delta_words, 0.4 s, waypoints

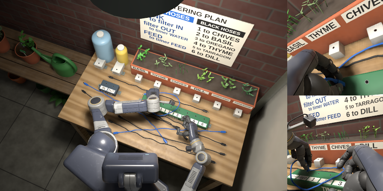R 176 1411 481, -67 52 53, 34 -42 84, 26, tips 16 18 106, 16 75 108, 6 43 74, -10 40 66, -22 39 60. L 48 1453 650, -1 100 3, -3 3 -100, 2, tips 16 -40 123, 24 -58 125, 6 -56 124, -10 -43 56, -22 -42 51. Base. Camera 2372, -1 91 42, 100 2 0

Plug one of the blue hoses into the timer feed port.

R away 1 open 1t500499500i500500500m500500500r500500500l501500500 L right 1 down 2 near 1 tipaway 3 close 2t501483493i498509497m499508496r501501500l500500500 B500499500
